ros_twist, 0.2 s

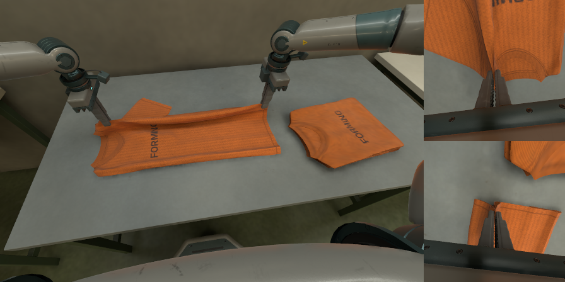R 631 -292 877, 1 0 -100, -100 -2 -1, 4. L 623 315 876, 1 0 -100, -100 -2 -1, 5. Base. Head -8 55. Camera 127 -10 1395, 56 -8 -82, -14 -99 0

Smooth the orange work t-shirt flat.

right_twist: {linear: {x: -0.080, y: -0.004, z: 0.094}, angular: {x: 0.00, y: 0.00, z: 0.00}}
right_gripper: {position: 0.003}
left_twist: {linear: {x: -0.086, y: -0.002, z: 0.095}, angular: {x: 0.01, y: 0.01, z: 0.00}}
left_gripper: {position: 0.002}
cmd_vel: {linear: {x: 0.000, y: 0.000}, angular: {z: 0.00}}
head: {pan: 0.00, tilt: 0.00}
